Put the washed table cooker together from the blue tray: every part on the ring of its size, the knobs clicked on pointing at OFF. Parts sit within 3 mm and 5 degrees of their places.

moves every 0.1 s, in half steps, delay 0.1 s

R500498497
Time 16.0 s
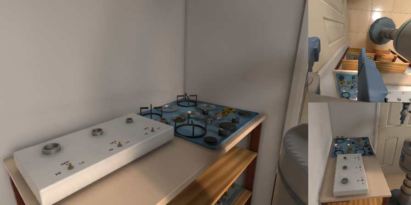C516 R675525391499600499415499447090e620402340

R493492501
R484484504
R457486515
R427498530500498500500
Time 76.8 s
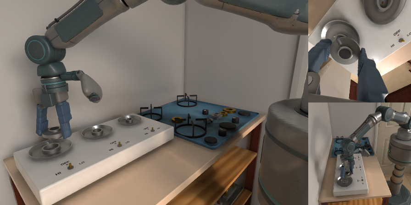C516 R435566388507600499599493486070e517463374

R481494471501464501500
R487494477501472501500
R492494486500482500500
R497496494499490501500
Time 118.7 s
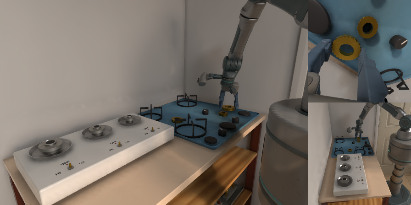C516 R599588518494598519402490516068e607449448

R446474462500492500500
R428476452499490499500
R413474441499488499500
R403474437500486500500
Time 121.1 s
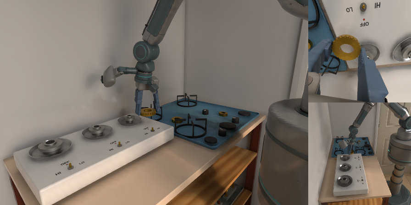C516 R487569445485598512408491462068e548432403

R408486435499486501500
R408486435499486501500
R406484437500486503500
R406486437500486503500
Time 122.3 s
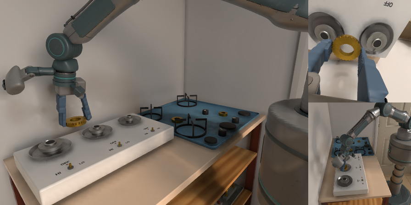C516 R424563404482598507424491436068e520459380

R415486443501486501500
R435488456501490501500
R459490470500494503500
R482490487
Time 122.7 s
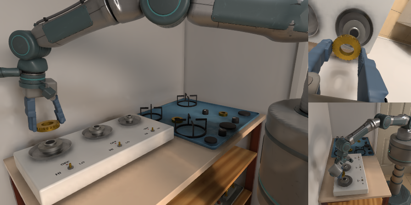C516 R410562395482598506429492431068e514475375

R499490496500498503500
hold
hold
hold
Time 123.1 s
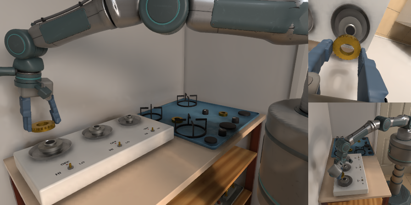C516 R408561394481598505430490430067e513479375

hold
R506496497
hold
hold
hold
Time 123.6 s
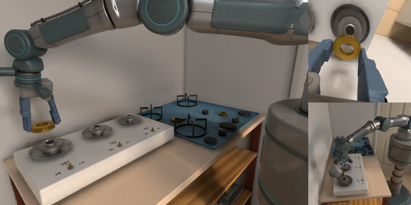C516 R408561394481598505430490430067e513480375

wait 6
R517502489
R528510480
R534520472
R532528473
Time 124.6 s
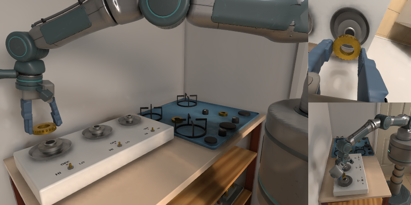C516 R411563391481598505430490430067e514472373

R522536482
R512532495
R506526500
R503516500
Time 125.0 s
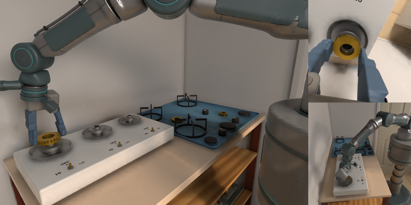C516 R414571388481598505430490430067e514472372

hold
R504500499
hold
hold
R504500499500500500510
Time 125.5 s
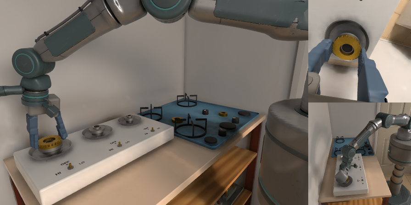C516 R414572389481598506429490430067e514473372

R504500499500500500509
hold
R503498500
hold
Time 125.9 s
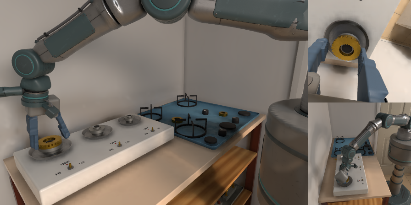C516 R414573389481598506429490430076e514473372

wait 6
R508496500
hold
hold
R506496500
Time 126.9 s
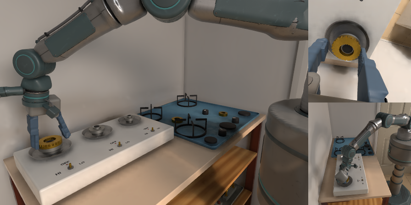C516 R414573389481598506429490430076e514472372

hold
hold
R503488497
R502474496
R504454499
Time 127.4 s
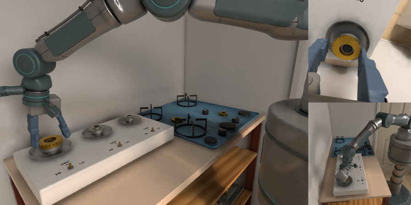C516 R414571388481598506429490430076e514471372

R511440506
R533448524499502499500
R559470546497504497500
R581492564497506497500
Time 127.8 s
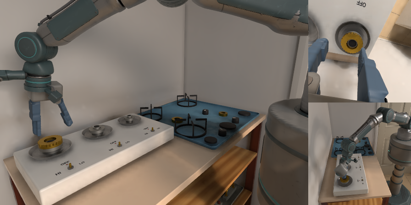C516 R420562393482598505428490431076e518460375

R589502570497506497490
R591506572499504496500
R591506572499506496500
R592506573499506496500
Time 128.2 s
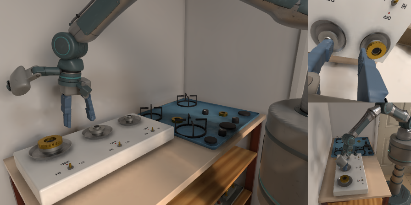C516 R438563408484599504426491434066e526448383

R592506573497506497500
R592506573497506497500
R592506573497506494500
R592506573497506494500
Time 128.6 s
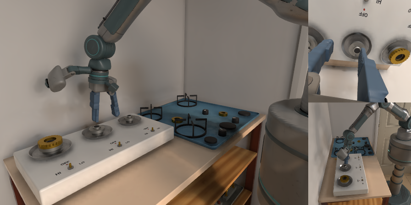C516 R457565424486599503423491437066e534441392

R592506573499506496500
R592506573499506496500
R592506573499504496500
R589508573497504497500
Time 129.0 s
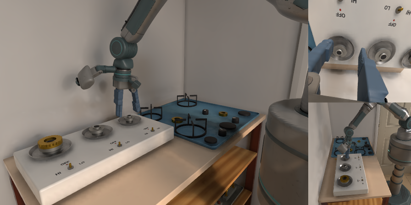C516 R475567439488599502420492440066e542437402

R591510572497506497500
R591514572499506496500
R591520572499506496500
R589526570499506496500
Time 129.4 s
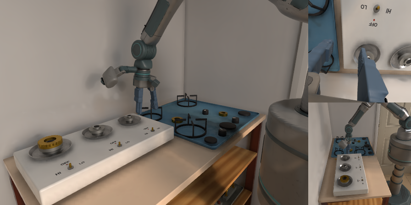C516 R494571454490600500418492444066e550437412

R589530570497506497500
R588530571497506497500
R588530571497506497500
R586528567499506496500
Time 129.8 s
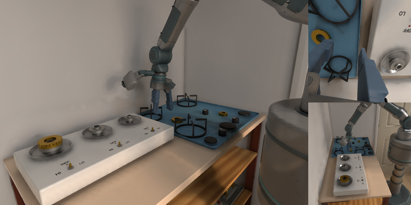C516 R511577469492600498415492447066e557441423

R585528566499504496500
R570522555500504497500
R549516539499504499500
R528508518
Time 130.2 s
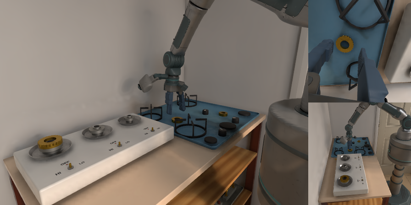C516 R526583481493600496414492450066e564445431

R511500506
hold
hold
hold
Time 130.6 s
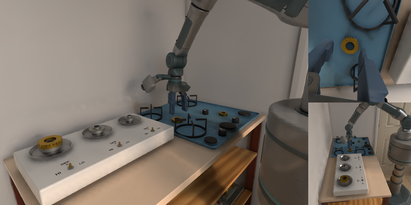C516 R527583482494600496413493450066e565446432

hold
R500498497
R497500497
hold
hold
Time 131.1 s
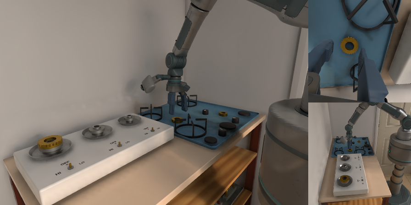C516 R527583482494600496413493450066e564446432

hold
R501512499
R500530500
R500544500
R500544500
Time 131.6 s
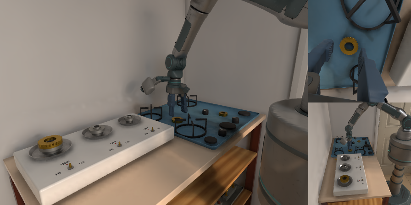C516 R526588482494600496413493450066e563450434

R500534500
R501520499
R501508499
R501502499
